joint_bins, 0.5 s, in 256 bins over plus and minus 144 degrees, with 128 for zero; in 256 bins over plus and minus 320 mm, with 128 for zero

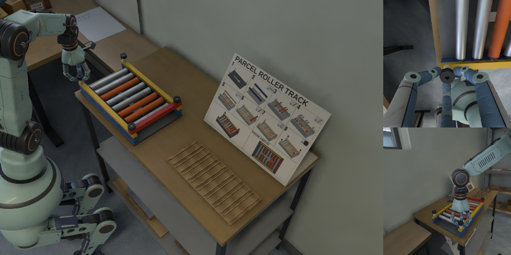R joints -51 -5 119 -12 58 163, 238 259 97, 0 0 -100, -29 -96 0, 25, tips 0 -21 148, 19 11 148, -16 9 147. Torso joints 89. Base. Camera 155 -1009 1108, 28 60 -75, 90 -43 0

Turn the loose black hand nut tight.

129 128 128 129 128 73 73 128 125 128 130 129 128 125 130 128 128 128 128 128
